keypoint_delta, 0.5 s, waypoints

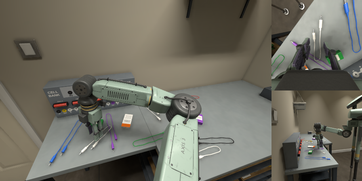R -196 452 349, -4 100 -8, -86 0 51, 43. Base. Camera 518, 0 53 85, 100 0 0

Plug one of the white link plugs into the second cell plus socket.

R506528491484500512519500487 B500500500
